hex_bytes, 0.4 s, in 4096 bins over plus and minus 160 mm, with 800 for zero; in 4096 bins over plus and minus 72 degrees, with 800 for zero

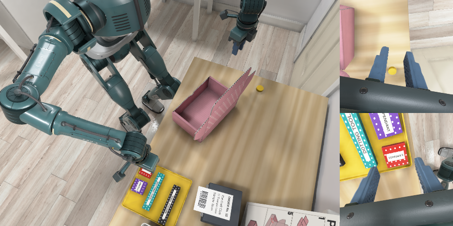R -120 792 211, 0 100 -1, -91 0 42, 58. L 244 704 655, 0 100 1, 69 0 72, 26. Base. Camera 865, -3 88 47, 100 4 0

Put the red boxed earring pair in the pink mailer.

7F28019DC80080080079B800800800800800800C36800800800
